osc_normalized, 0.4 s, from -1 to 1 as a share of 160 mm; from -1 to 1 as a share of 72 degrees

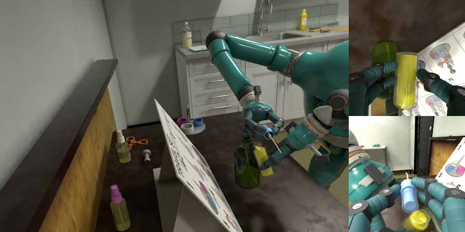R 500 1 195, 55 83 -9, 83 -55 4, 14, tips 0 -15 144, 12 14 145, -12 17 146. L 515 15 106, 44 -50 -75, 89 38 26, 28, tips 0 23 144, 12 -22 146, -12 -22 146. Base. Camera 1008 403 527, -45 -80 -39, -84 53 -11

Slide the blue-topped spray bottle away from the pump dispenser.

[-0.001, 0.003, 0.106, 0.000, 0.000, 0.000, 1.00, 0.000, -0.016, 0.017, 0.000, 0.012, 0.012, 0.000, 0.006, 0.006, 0.000, 0.000, 0.000, 0.000, 0.000, 0.000, 0.79, 0.000, 0.000, 0.000, 0.000, 0.000, 0.000, 0.000, 0.000, 0.000, 0.000, 0.000, 0.000]
